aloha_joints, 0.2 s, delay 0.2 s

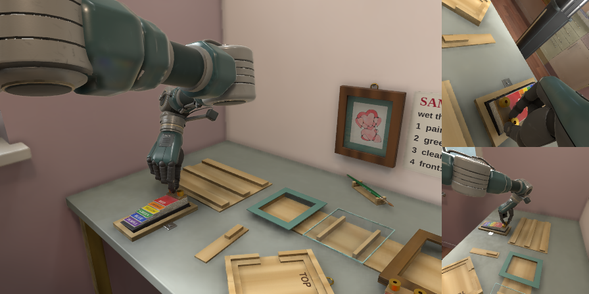R joints 69 47 -88 65 -73 100 40, 484 -296 53, 0 1 -100, -92 39 0, 1, tips 16 34 124, 16 55 124, 6 45 63, -10 42 56, -22 42 51. Torso joints 742. Base. Camera -308 -279 449, 92 -17 -35, -19 -98 -4
[1.201, 0.819, -1.536, 1.128, -1.276, 1.741, 0.692, 0.01, 0.016, 0.034, 0.124, 0.016, 0.055, 0.124, 0.006, 0.045, 0.063, -0.010, 0.042, 0.056, -0.022, 0.042, 0.051, 0.742, 0.000, 0.000, 0.000]

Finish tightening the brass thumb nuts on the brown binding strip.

[1.200, 0.820, -1.536, 1.132, -1.277, 1.735, 0.688, 0.00, 0.018, 0.057, 0.115, 0.020, 0.034, 0.114, 0.006, 0.045, 0.063, -0.011, 0.042, 0.056, -0.022, 0.042, 0.051, 0.742, 0.000, 0.000, 0.000]
